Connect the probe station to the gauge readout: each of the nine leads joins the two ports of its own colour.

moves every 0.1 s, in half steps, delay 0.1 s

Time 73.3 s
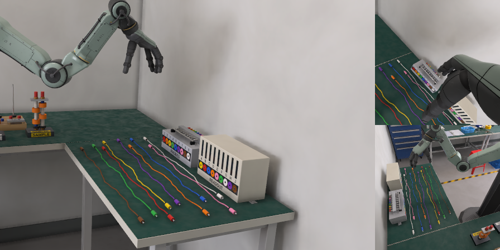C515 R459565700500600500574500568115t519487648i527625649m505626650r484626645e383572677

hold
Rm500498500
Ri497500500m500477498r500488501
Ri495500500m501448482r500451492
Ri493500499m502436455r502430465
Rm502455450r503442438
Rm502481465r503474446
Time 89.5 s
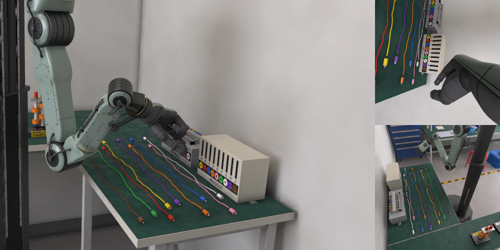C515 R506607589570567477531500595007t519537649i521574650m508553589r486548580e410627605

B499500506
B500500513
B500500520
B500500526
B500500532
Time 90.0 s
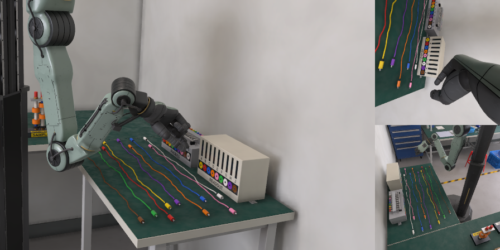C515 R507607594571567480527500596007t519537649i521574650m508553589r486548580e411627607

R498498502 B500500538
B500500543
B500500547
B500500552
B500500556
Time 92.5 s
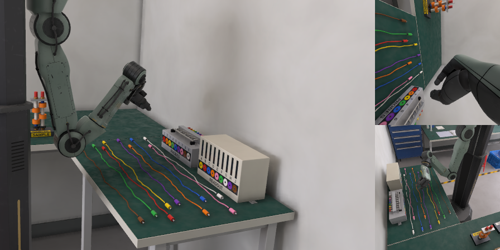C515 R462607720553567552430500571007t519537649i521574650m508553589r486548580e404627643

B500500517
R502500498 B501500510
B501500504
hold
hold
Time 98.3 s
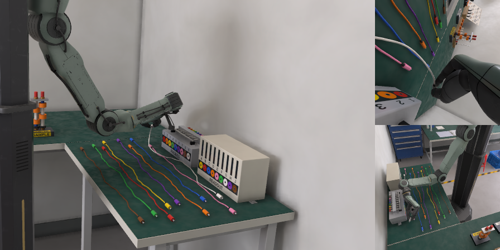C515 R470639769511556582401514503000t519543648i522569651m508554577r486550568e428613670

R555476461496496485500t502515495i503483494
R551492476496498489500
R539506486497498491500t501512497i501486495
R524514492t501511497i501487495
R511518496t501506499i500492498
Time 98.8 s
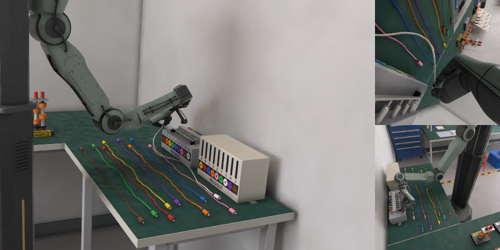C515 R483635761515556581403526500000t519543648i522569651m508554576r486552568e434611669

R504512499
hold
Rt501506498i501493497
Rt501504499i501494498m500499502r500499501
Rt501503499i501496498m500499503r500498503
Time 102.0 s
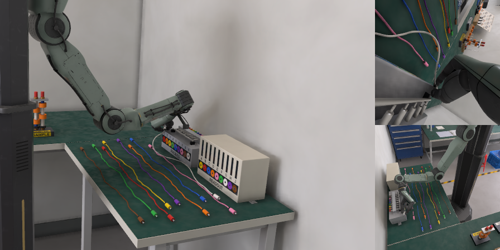C515 R484641761515556581403526500001t518540649i522569650m508552583r486550573e435610669

R483482493t504528489i505475489m500501498r500500498
R477480480500506502500t502520493i503480492m500500496r500501497
R483486455499518504500t502514496i503485495r500501497
R492496426501532506500t502516495i503484494m500500496r500501497
R502504403502544511500t502520493i503481492r500501497
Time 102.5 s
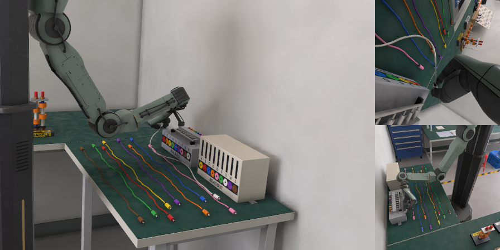C515 R481637756520557580403525506000t520543648i522568650m508552580r486550571e430614664

R511510390504552513500t503523491i504477490m500501497
R523516386506556513500t503526490i505474489m500501498r500501498
R537520389508558512500t504529488i505472487
R545520392508558512500t505531487i504469485
R546522394508558512500
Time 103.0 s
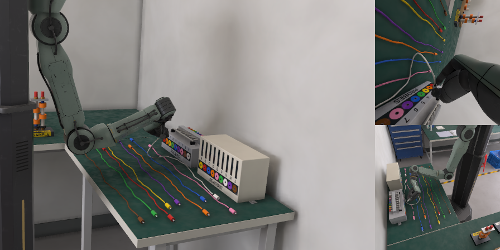C515 R486640726549558565415513552000t518543648i522568650m508554576r486551567e410625645

R545522404507552507500
R542522420507546505500t507531486
R542530446506538503500
R539538472504528503500
R532536491502518500500
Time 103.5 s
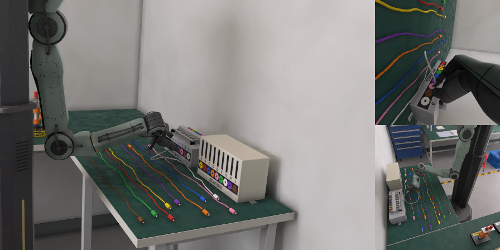C515 R499646702569559543446502584000t518544648i522568650m508554576r486552567e397628638

R522528502502510500500
R511516504500506500500
Rt506527489i505471487
Rt506520493i504478491m500501499r500501499
Rt505513496i502485495
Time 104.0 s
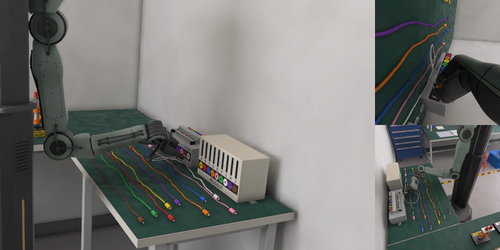C515 R504652701572559537455500589000t518544648i522568650m508554576r486552567e396628638

R500500500500498500500
R502498498500492502500
R505496497497486506500r500499501
R505498497497486506500
R504498499497488504500
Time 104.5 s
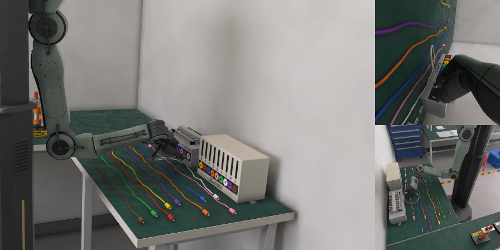C515 R504652700569560540449500586000t520543648i522569651m508555575r486552566e400627638

hold
R500498500500498502500
hold
hold
R502502502
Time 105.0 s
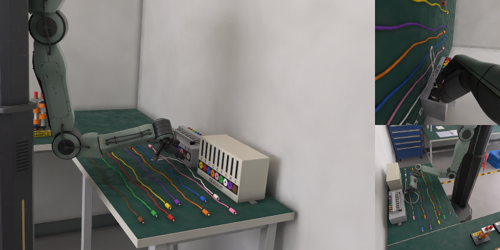C515 R505651700565562543445500583000t521543648i522569651m508555575r486552567e404627638

R503500505t501515495i502484494m500499501
R503500505
R506500503
R506500503
R506500503
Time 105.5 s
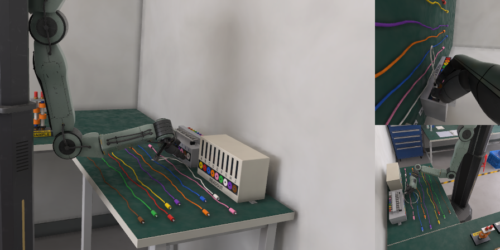C515 R505652701565562543445500583000t520543648i521569650m508554576r486552567e404627639

R508500503
R508498503
hold
hold
Rt502518494i503481493
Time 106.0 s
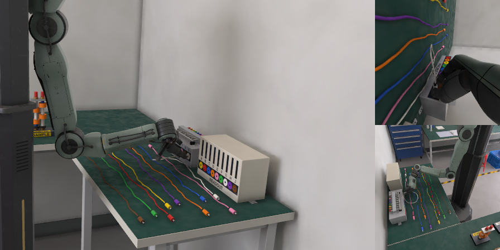C515 R507651702565562543445500583000t520543648i521569650m508554576r486552567e406626639

Rt502515495i503484494
Rt502516495i503483494
R500500500t502515495i503484494
R498500500
R498502500
R500502500
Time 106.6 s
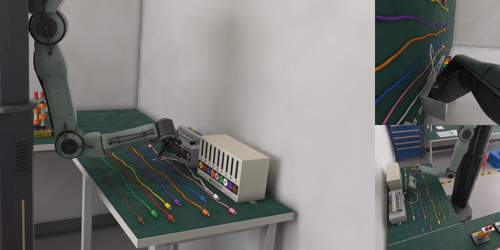C515 R507651702565562543445500583000t520543648i522569650m508554576r486552567e406626639

R508500503
R515500507
R515500507t502516495i503483494
R517500505t501520493i503479492
R517502507t501523491i503476490
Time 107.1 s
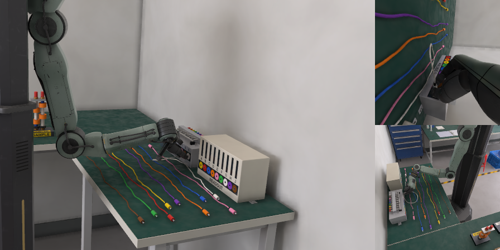C515 R508651702565562543445500583000t521543648i523569650m508554576r486552567e407626639

R519500507t502526490i504473488
R521500508t503529488i506470486
R523500508t503531486i507467484
R521500506
hold
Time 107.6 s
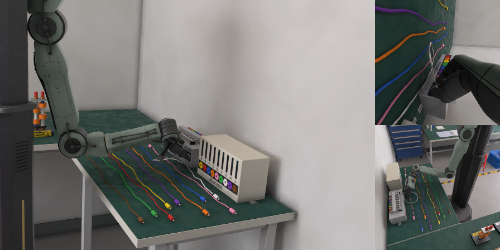C515 R509651703564563544444499583000t521544648i522569650m508554576r486552567e409626640

R510500504
R504500503
R498502500
R494502499
R492502499
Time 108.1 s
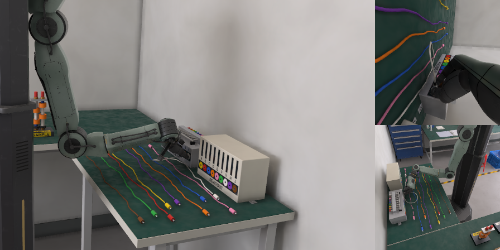C515 R509652703565562543445500583000t520544648i521569650m508554576r486552567e408626639

R492500501t504528488i506470486
Rt504532486i506467484
hold
hold
Rt502517494i502483493
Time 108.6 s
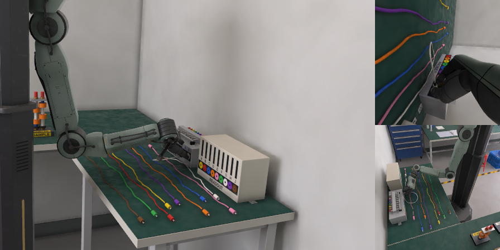C515 R509652703566562543445500584000t520544648i522569650m508554576r486552567e407626639

R492498499t500499500i499500500
R490494498
R487488496i500501500
R475476490t500501500
R466466488500496500500t500500499i500502500
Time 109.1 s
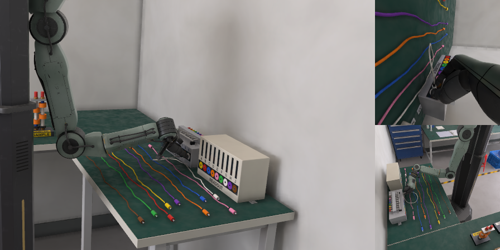C515 R507650703565562543445500583001t520541648i521570651m508554576r486552567e406626639

R453460512502484498500t500495500i499505500m500500502r500498504
R446458544504470499500i499505500m500500505r500497507
R443466575504458499500m500497507r500497508
R445474598504448499500t500499501m500499508r500499507
R447484609506444499500m499501505r500500505
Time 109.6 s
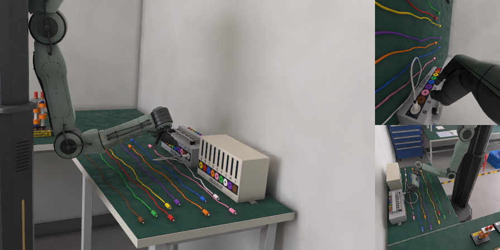C515 R494640711556560557429499571007t520538648i521575650m508553581r487548574e406626640

R447494611508442499500m499501505
R447506611508444501500r500500502
R449516607508446501500
R455528598508450501500m500500502
R462536583506458501500
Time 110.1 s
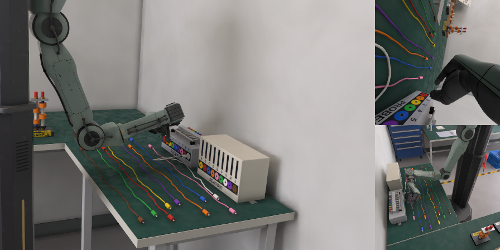C515 R478640741520556581404497526008t520537649i521576650m508552588r486548579e421621652

R472544558504470503500
R482548535502482502500
R491542517500492500500
R497530506
R500516502
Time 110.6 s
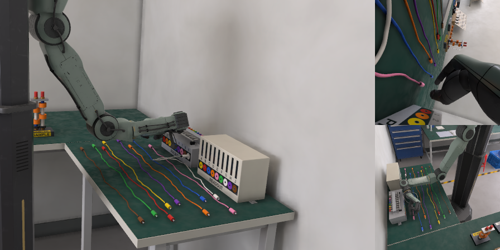C515 R470651756499553585400495502008t520537649i521576650m508552589r486548580e430615663

R500504500500500500500
hold
hold
R498516502500504500500t500499500
R498530502500508500500t500498500i500501500
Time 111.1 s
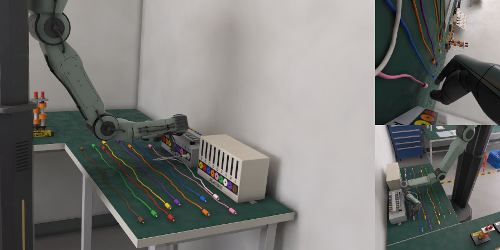C515 R470653756499553585400495502008t520537649i521576650m508552589r486548580e430615663

R498532500
R498526500
R500520500
R500516500
hold
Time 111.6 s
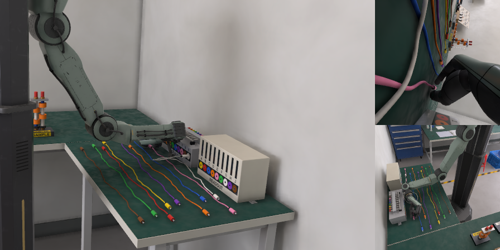C515 R470661756502553585400495505010t519535649i521576650m508553590r486548580e429616662

hold
Rt501503500i500497500
Rt502506500i501494500
Ri501493500
Rt501506500i501493499
R500504500t501503499i501494498
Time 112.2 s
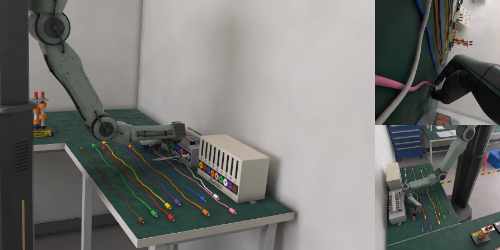C515 R470661756502553585400495505005t518539649i521574651m508553590r486548580e429616662

Rt502509497i502488496m500500498r500500498
Rt502514495i503483494m500500496r500500496
Rt502515495i503481494
R502500500m500500496r500500496
R502484500t501512496m500500496r500500497
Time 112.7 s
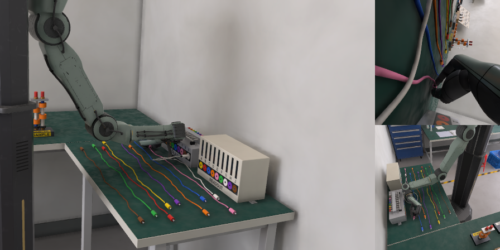C515 R470661756502553585400495505000t519544647i521571650m508553586r487548576e429616662

R502466500498500498500m500500496r500500497
R504448501499500494500t501508498i502488496m500500496r500501497
R508434501498498489500t500505499i501493498m500500496r500501497
R515422505495496481500r500501497
R523418510493494472500t500507498i501492497m500500497r500501497
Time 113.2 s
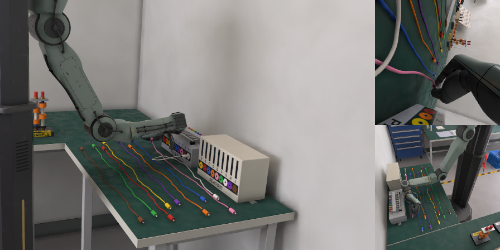C515 R471650756504554584400500505000t519542648i521569650m508553580r486549571e428616662

R532430514493496472500m500501497
R536448516494496475500t501509498i502491497r500502498
R536474516497496481500t500507498i501492498m500501498
R532498516498498487500t500506498i501493498
R523514510
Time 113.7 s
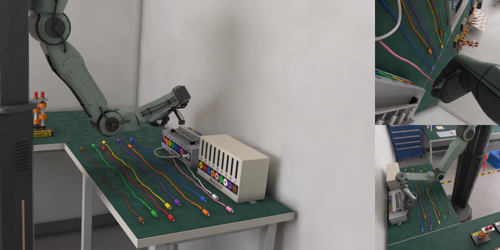C515 R480634760513557581403523500000t519543648i522570650m508554576r486551568e433612668

R513518504
R504512501
hold
hold
hold
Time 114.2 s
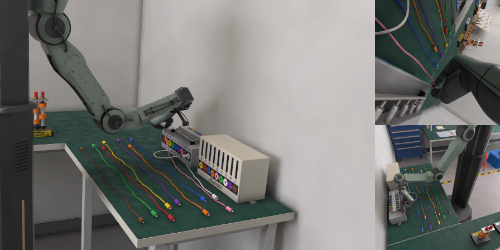C515 R483637761515557581403526499000t519542648i521570650m508554576r486552567e435610669

R502506500t500504499i501495498m500499501r500500501
R504512499t500503500i501496499m500499502r500499502
R504514499t500502500i500497499m500499504r500499503
R502512500m500499504r500499503
R502508500t500504499i500495499r500499503
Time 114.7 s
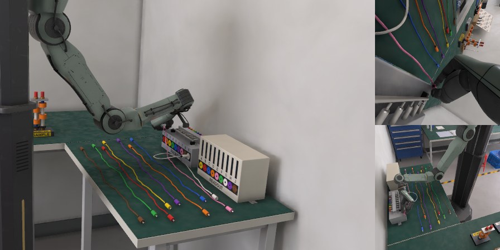C515 R484640761515557581403526500001t519542649i522570650m508553578r486551569e435610669

R502510500i501496499m500500502
hold
R500506500498500500500
Rt503504499i500497499m500500501r500500501
hold
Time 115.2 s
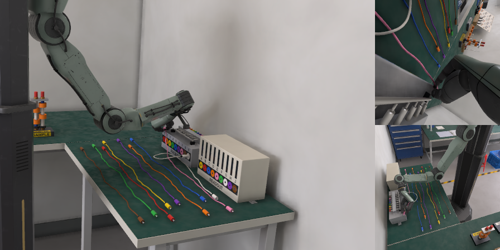C515 R485641761515557581403526500001t517541649i522569650m508553581r487550572e435610669

R498502502t504507498i500494498m500500501
R496496501t505518495i502485495
R494488499t506528489i505475489m500500499r500500499
R485482493500502500500t505530488i505472488m500500497r500501497
R476478484500504500500t504521493i504479492m500500496
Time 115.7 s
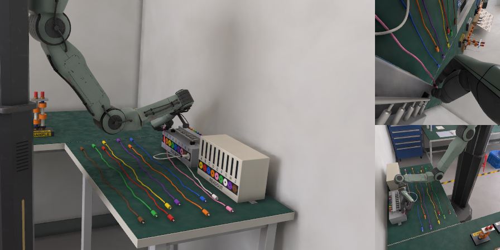C515 R484640761515557581403526499000t519543648i521569650m508553582r486550573e435610669

R476486461501516504500t503513496i503486495r500501497
R484496440503532509500m500500497r500501497
R491504423502544511500t503517494i502482493m500501497
R499508413504552513500t503520493i502479492
R511514413506556513500t503524491i503476490
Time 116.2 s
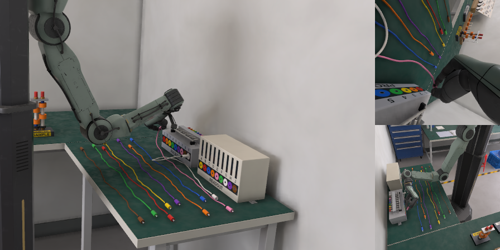C515 R480637748530558576405521521000t519543648i523569650m508553577r486552568e422619658

R523520415506558511500t504527489i505473488
R530522418508558512500t505529487i506470486
R532522422509556510500t505531486i506469485
R530520430509552508500t505530487
R530522440507546505500
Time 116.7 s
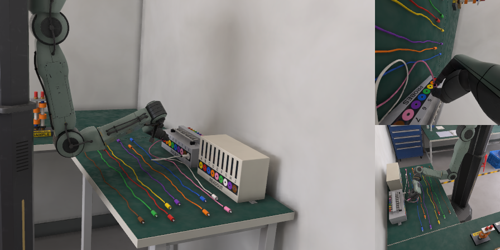C515 R487642724559559555428507569000t519544648i522569650m508554576r486552568e401627642

R533530461505536505500
R534538481506528503500
R529536497504518501500
R520528503500510500500
R509514506
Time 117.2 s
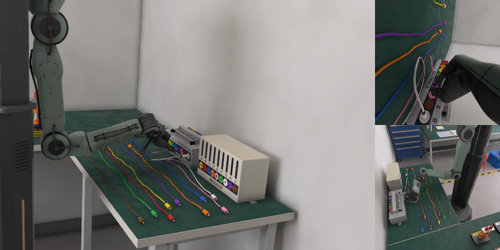C515 R496650714571559538453500588000t519544648i522569650m508554576r486552568e393628638

Rt504524490i504475489r500500499
Rt503517494i502482493m500501499r500501498
Rt503513496i500485495r500501499
hold
Rr500499501
